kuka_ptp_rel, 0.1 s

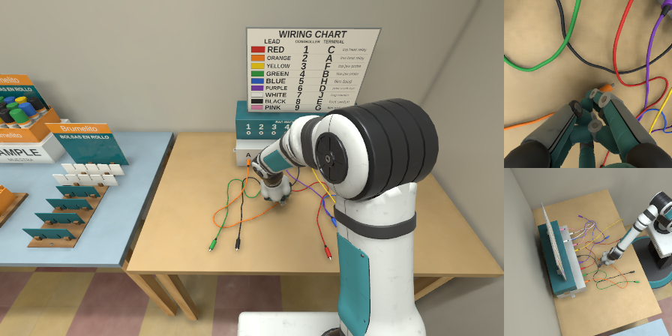R joints -18 23 117 -30 35 161, 558 86 862, 23 -23 -95, -49 -87 10, 17, tips 0 24 106, 9 -4 149, 7 12 150, 4 -10 125, 23 9 79. Torso joints 608. Base. Head 0 45. Camera 24 188 1557, 71 0 -71, 0 -100 0

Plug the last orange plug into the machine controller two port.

PTP_REL {A1 0.13, A2 -0.52, A3 -0.22, A4 0.50, A5 0.60, A6 -0.74}
GRIP(20.6)
